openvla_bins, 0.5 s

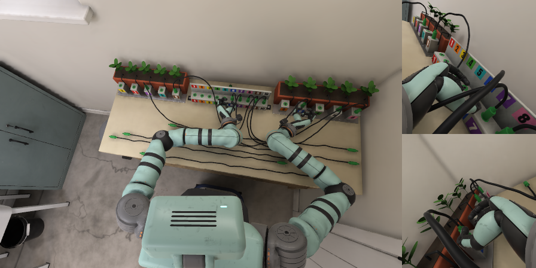R 449 -116 869, 25 -90 36, 97 21 -15, 10, tips 15 23 90, 15 55 91, 6 36 62. L 135 -158 933, 52 -71 47, 85 42 -30, 10, tips 15 -23 91, 15 -56 91, 5 -37 63. Base. Camera 940, -10 -27 -96

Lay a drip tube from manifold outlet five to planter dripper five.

129 135 119 113 124 66 32 128 128 128 128 128 128 128 128 128 116 136 119 161 154 194 33 128 128 128 128 128 128 128 128 128 128 128 128
